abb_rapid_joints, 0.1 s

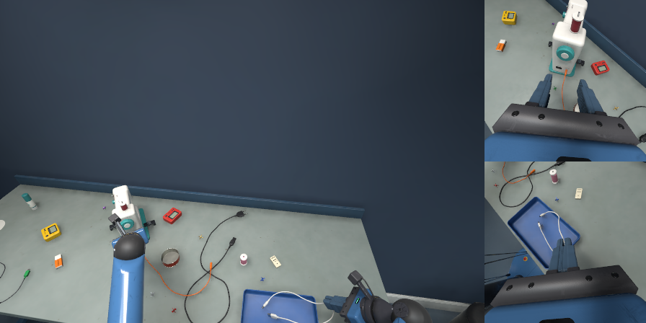R joints 30 -9 116 41 -95 110, 432 -248 146, 44 50 -75, 75 -66 0, 2. L joints 14 8 101 -17 -63 -158, 611 405 192, 63 43 -65, 56 -83 0, 50. Torso joints 776. Base. Camera 117 2 896, 80 2 -60, 3 -100 0
T_ROB_R: MoveAbsJ [29.6,-9.2,116.2,41.0,-95.4,109.9], vmax, fine, tool0;
T_ROB_R: g_MoveTo 2.0;
T_ROB_L: MoveAbsJ [13.6,8.3,101.1,-17.3,-62.5,-158.1], vmax, fine, tool0;
T_ROB_L: g_MoveTo 50.0;
Set_torso [775.6];
Set_base [0.0,0.0,0.0];

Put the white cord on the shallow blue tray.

T_ROB_R: MoveAbsJ [32.5,-8.7,108.7,40.6,-91.9,103.3], vmax, fine, tool0;
T_ROB_R: g_MoveTo 3.6;
Set_base [0.1,0.1,0.0];
